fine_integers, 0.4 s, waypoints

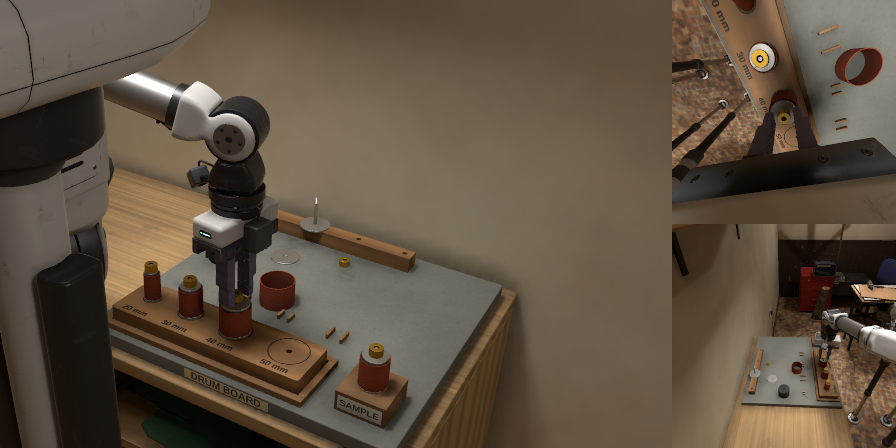R 533 -18 917, 0 0 -100, 99 -12 0, 26. Base. Camera -163 -486 1455, 80 38 -46, 46 -89 7
53267,-1757,91727,-23477,-20857,17,2604,0,0,0

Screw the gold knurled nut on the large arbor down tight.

53301,-1744,91758,-22681,-21726,23,1004,-48,-27,1
